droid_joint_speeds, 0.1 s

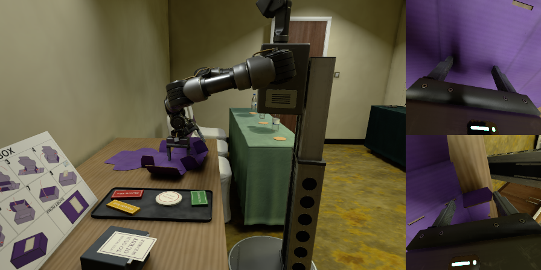R joints 82 6 -118 67 -72 38 61, 445 -98 881, -57 11 -81, -82 -2 57, 86. L joints 74 3 -103 73 -69 -10 69, 513 25 835, 0 -7 -100, 100 0 0, 89. Torso joints 816. Base. Camera 146 1204 1299, 19 -95 -26, -98 -20 1

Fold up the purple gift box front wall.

[0.15, 0.22, 0.23, 0.68, 0.12, -0.84, 0.50, 0.27, 0.00, 0.00, 0.00, -0.02, 0.00, 0.01, -0.01, 0.19, -0.001, 0.000, 0.000, 0.00]
